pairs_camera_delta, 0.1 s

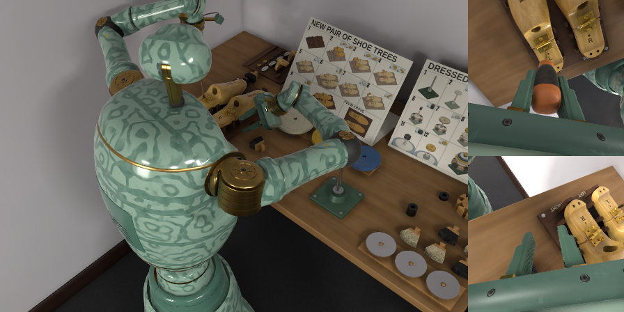R 36 -105 1549, -74 37 57, -30 -93 22, 33. L -118 -324 1602, 6 70 71, 12 70 -70, 29. Base. Camera 1982, -6 -71 -71

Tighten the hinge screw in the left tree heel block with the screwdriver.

L: position x=-1 y=-1 z=+0 rotation rx=-1.7 ry=-20.5 rz=-20.5 grip=-10 | base forward=+0 left=+0 turn_left=+0.0
